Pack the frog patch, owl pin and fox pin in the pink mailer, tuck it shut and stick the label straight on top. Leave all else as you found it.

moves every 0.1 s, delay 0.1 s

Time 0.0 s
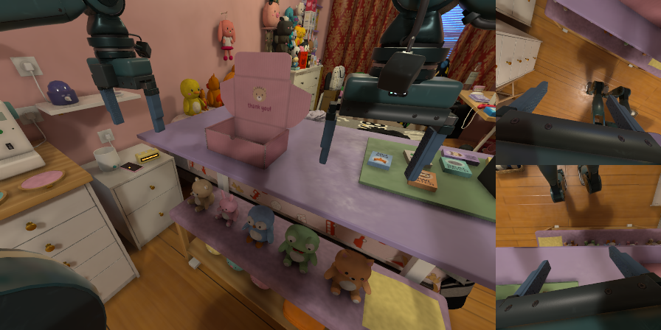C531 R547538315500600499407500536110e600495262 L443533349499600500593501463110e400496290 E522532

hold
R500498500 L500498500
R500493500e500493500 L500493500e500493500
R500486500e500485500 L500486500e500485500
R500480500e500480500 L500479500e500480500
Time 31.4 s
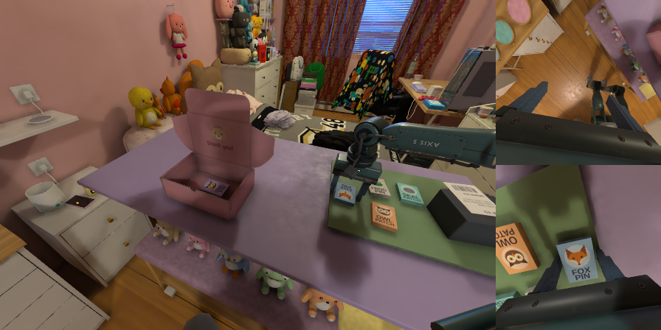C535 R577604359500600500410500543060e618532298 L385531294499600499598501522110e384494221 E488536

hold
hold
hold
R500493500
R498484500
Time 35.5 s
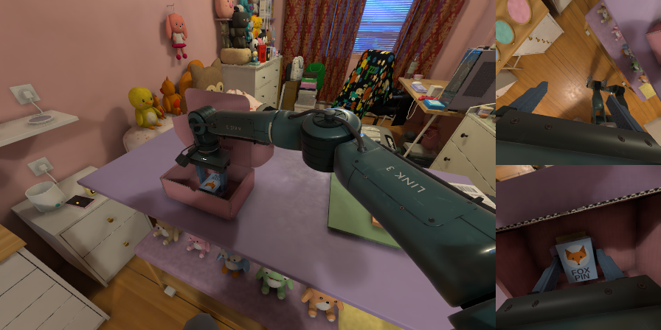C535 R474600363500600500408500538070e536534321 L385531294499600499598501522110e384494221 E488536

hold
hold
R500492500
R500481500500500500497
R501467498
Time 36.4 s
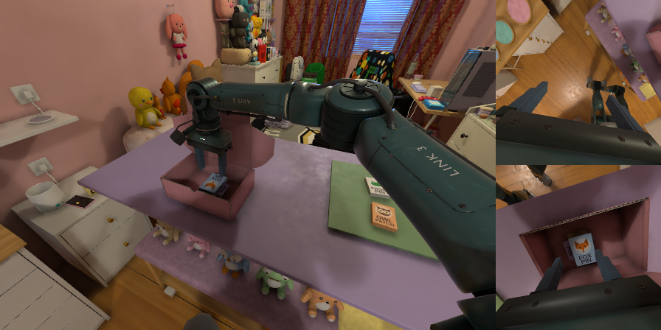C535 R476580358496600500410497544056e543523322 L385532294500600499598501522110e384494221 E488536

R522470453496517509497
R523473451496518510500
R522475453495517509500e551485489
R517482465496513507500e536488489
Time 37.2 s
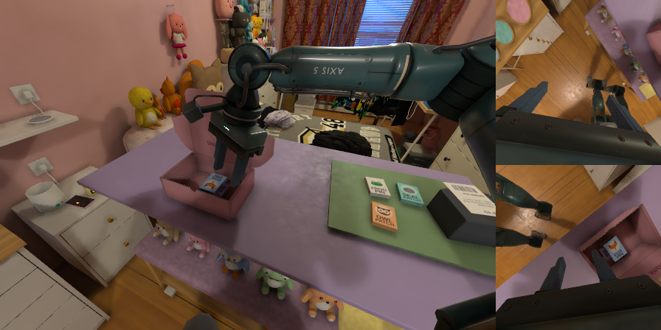C535 R490563330476597497433486573050e577511318 L385531294500600499598501522110e384494221 E488536

hold
B500502497
B503506490
R500500500 B506512481
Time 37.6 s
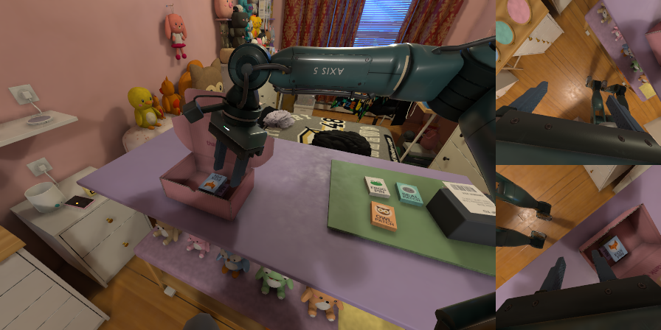C535 R490563330476597496433487573050e577511318 L385531294499600499598501522110e384494221 E488536

B510519471
B512524462
B515528455
B517531450
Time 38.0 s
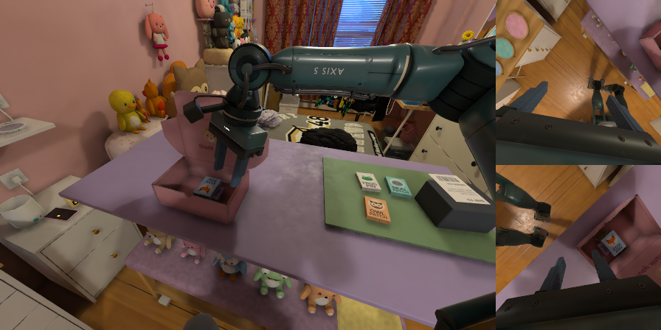C535 R490563330476597496433487573050e578511319 L385531294499600499598501522110e385494219 E488536

B518533446
B518534446
B518534446
B517531449
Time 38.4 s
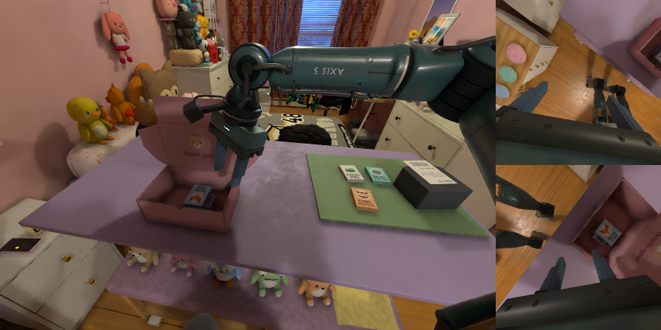C535 R490563330476597496433487573050e578511319 L385531294499600499598501522110e386494218 E488536

B515528455
B512524462
B510519470
B507513479
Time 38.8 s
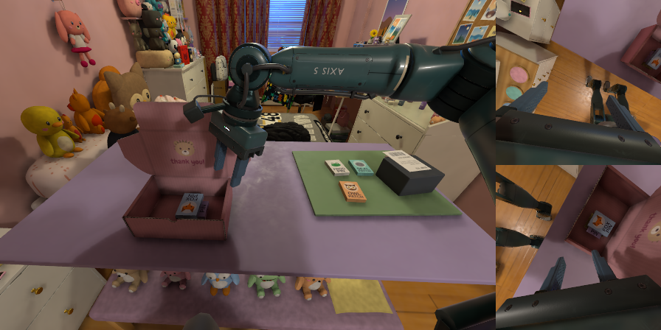C535 R490563330476597496433487573050e578511318 L385531294500600499598501522110e385494220 E488536

B503507489
hold
hold
hold
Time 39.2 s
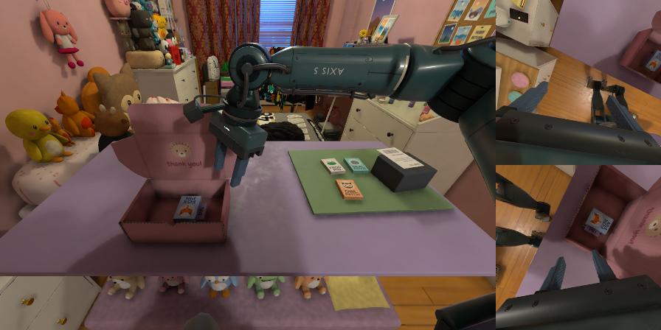C535 R490563331476597496433487573050e578511318 L385531294500600499598501522110e383494221 E488536

hold
hold
hold
R500500500500501500500 L501501500501500500491
R501498501499504501500 L504506500504503499500
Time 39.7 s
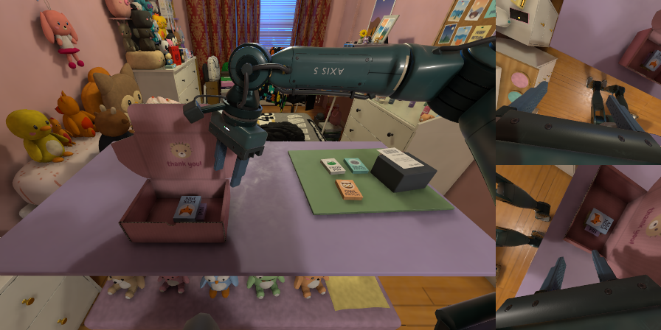C535 R490563330476597496433487573050e578511318 L385531294499600499598501522110e384494221 E488536

R503496503497509503500 L508512499509506498484
R505492505495517505500 L515521497516510496500
R506489506494523507500 L521527496522514494490
R506489507494523507500 L522528496522515493500
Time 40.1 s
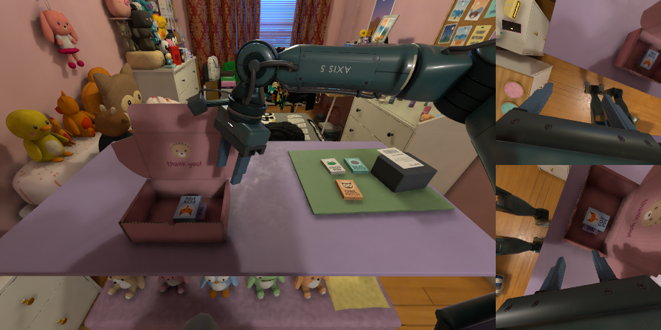C535 R491561332472596496445488583050e580511317 L389537293503599513599495513092e379503214 E488536

R505490507495520506500 L521525498520513494500
R506491509495519506493 L522523499519513494489
R510491517495520507500 L525522501522516494500e502596505
R514491526494521507492 L528519505524519494487e513588505
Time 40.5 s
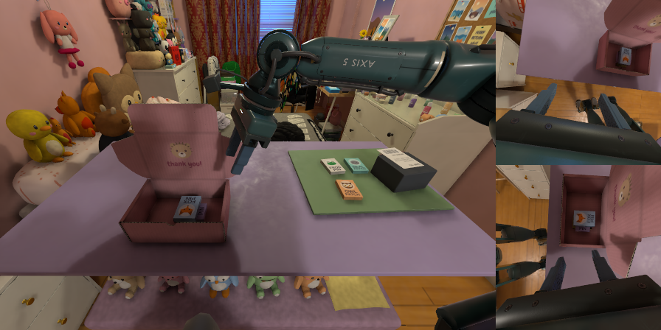C535 R494556335462593499475491597048e587511314 L398548292517589542598487489074e371539208 E488536

R517492536495519506500 L530506516524521496500
R517494540496515504500 L531490527522523498487
R513498529497509502500 L525485527516519500500
R507498515499505501500 L517485522511515501500
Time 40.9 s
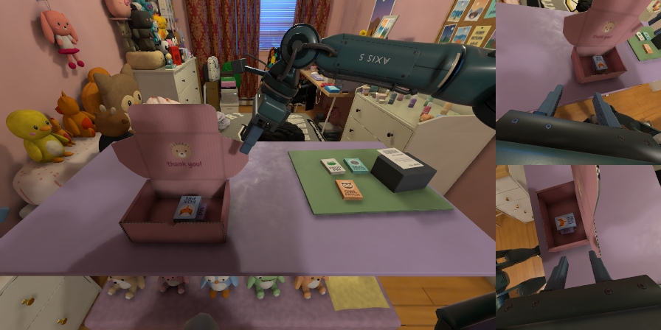C535 R500553349455589503503498600040e592513313 L411551299538569561589491455053e375563212 E488536

R503498507500503501500e501497498 L514486518509512501500e492470501
R502499507500502501500 L513486518509511500500e493467500
R502500506500502501500 L511488518507510500497e495478507
R502500503 L508491517505509501500
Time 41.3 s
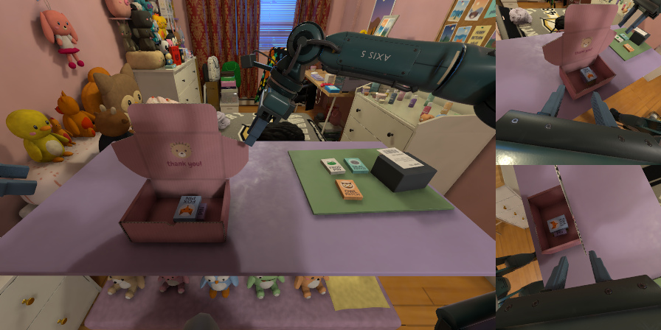C535 R502552355453588504509500600040e592513313 L418544308549561562578501437050e371551213 E488536

R501500501 L506494516503508503500
L506496516502508504500
L506496515501508503500
L506497515501507503500
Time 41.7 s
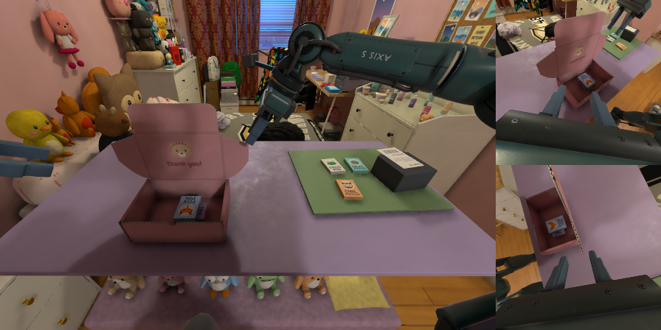C535 R503552355453588505510500599040e592513313 L421541315555559558568508427047e371553225 E488536

L504499519500508506497
L501506531494513515500e518500564
L498512543488516523500
L496515548484517527500
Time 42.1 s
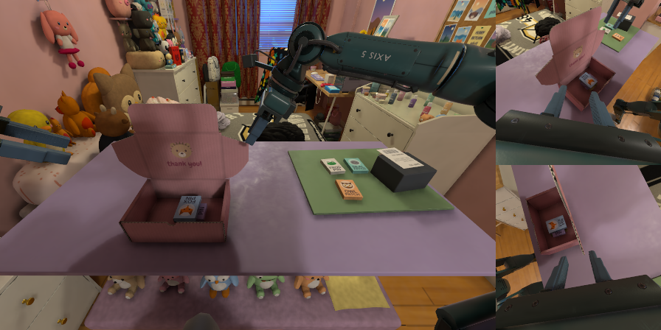C535 R503552355453588505510500599040e593513313 L422542325556568548555513418044e376555245 E488536

L493516546483516528496e534454562
Re500501500 L491514542484515527500e535446549
L489512538487513525500e539449540
L491509529490509519500e537460531
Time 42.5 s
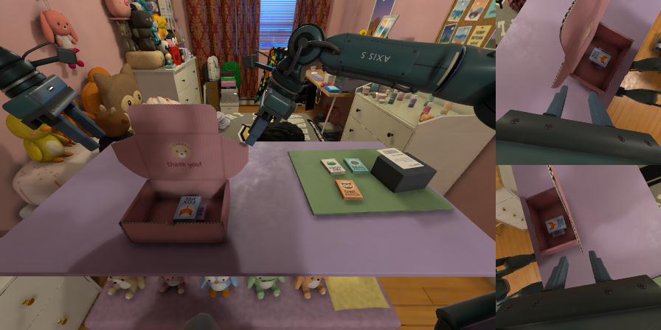C535 R503553355453588505510500599040e592513313 L419548344532593516528506404040e390538274 E488536

L493505519494505513500e527475517
L495503509498502506500
hold
L499501501
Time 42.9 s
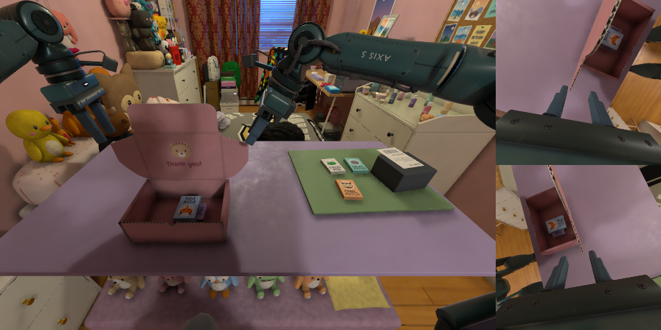C535 R503552355453588505510500599040e592513313 L417550353514599502518500402040e402526283 E488536

hold
R500501500500500500494 L500501500500500500495
R499504501500499500500 L502504501500502501500
R497508502500497500492 L504508503500504501494
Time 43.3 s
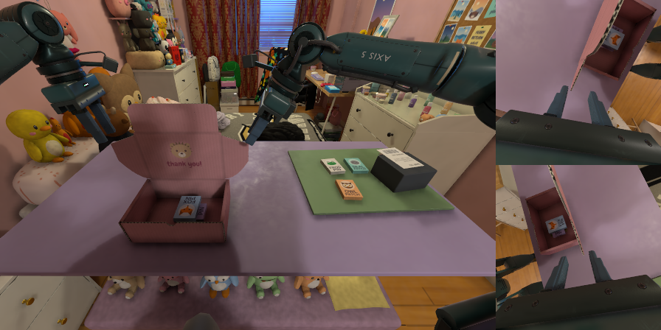C535 R503553355453588505510500599037e592513313 L417550353514599502518500402035e402526283 E488536

R495513503500496499500 L507514505500506500500
R494516503500495499497 L507518506500507500497
R494516503500495500500 L506519505500507500500
R494514503500495500500 L505516504500506500500
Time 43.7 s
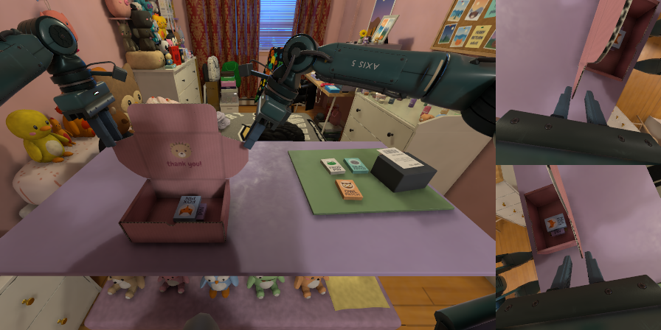C535 R501558356454589502505500600026e590516315 L419556355514599501510500400026e404528285 E488536

R495510503500496500500 L503512502500505500500
R497506502500497500500 L501508501
L500504500500501500500
hold
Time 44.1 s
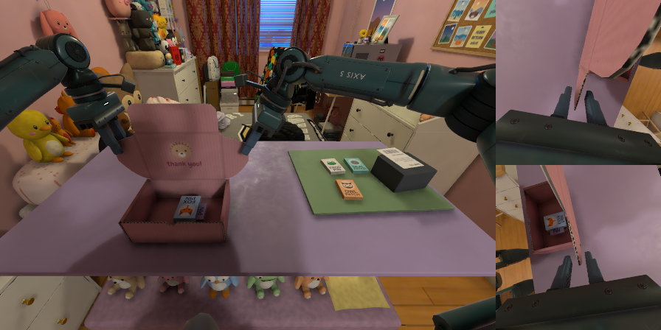C535 R499562357454589499498500600026e588518317 L420561356514599500503500400026e404531285 E488536

R500500500
R500500500500500500474 L500500500500500500474
hold
hold
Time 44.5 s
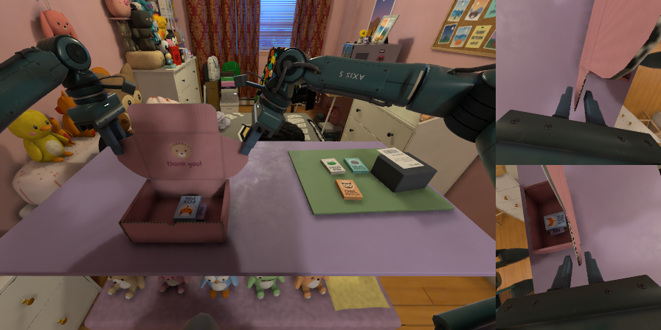C535 R499562357453589499498500600020e588518317 L420561356514599500502500400018e404531286 E488536

hold
hold
hold
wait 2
R499500497500504500500 L500500498500496500500
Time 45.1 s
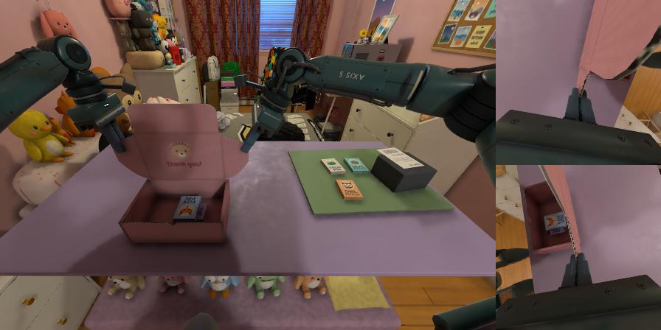C535 R499562357453589499498500600002e588518317 L420561356514599500502500400002e404531285 E488536

R498500495500510500500 L500500496500490500500
R497501490501517501500 L501500493501483500500
R497501487501524501500 L503500490501476500500
R495501485501528501500e505480490 L505500488501472499500e483504487
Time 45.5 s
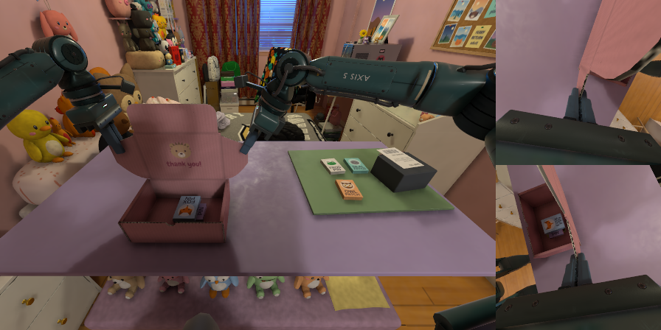C535 R498562355454588507513499599002e590516315 L420561354513599503517501401002e401533283 E488536

R493501484501529501500 L506500488501471499500
R491501484502529501500 L507500488502471499500
R490502484502530501500 L508501488502470498500
R488502485503530502500 L509501488503471498500
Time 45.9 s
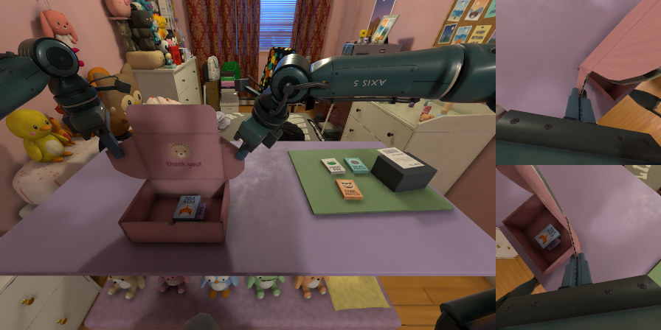C535 R496562349460587528553497584002e591507311 L422561349511599511556503417002e394535277 E488536

R487503486504530502500 L510501489504471497500
R486503487504528502500 L511502490504471497500
R485504488504528503500e458480500 L512502490504471496500e492502491
R485505489505529504500 L512503490505471496500
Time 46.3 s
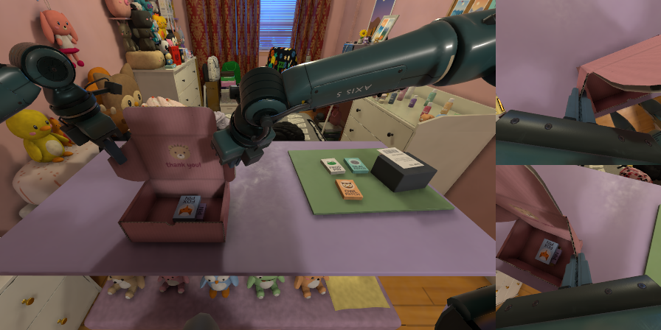C535 R492563343475584548585495552002e579497311 L426562345506598521586505450002e389538272 E488536

R484505490506528504500 L512503491506472495500
R485506491507526505500 L512504492507474495500
R486507492509523505500 L511505492509477495500
R490510490512516504500 L509508490512483495500
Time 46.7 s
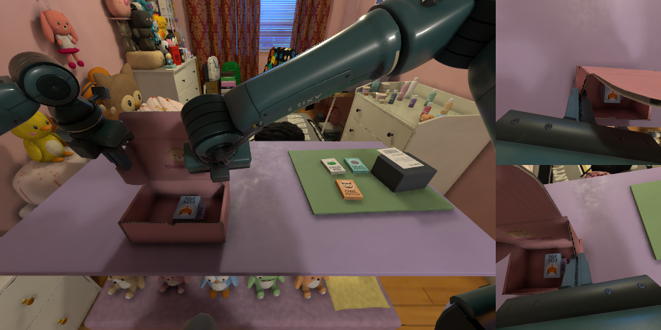C535 R486565338494578562599498512002e559492310 L430564341500595532600503491002e386539269 E488536

R493513488515509502500 L506510488514490497500
R496516487518503501500e460500492 L504512487517496498500
R498517488519499500500e459503491 L502514487518501500500
R500518489518497498500e460509492 L500515487518504501500
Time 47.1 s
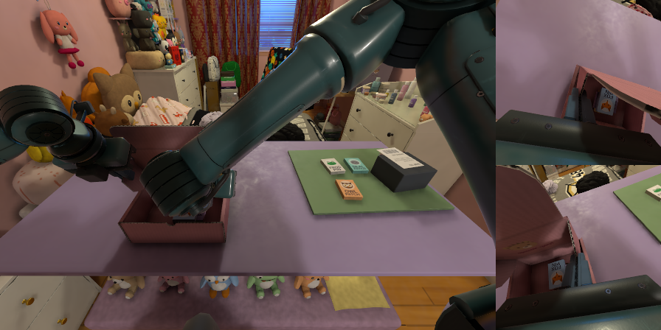C535 R484570334502562579600503495002e542492307 L432568336497585553599498510003e380544260 E488536

R501517491516496496500e466517498 L500515488516505502500
R502514493513495496500e477519503 L500512492513506503500
R501509496508495496500e487515504 L500508495508506503500
R500505498 L501504497
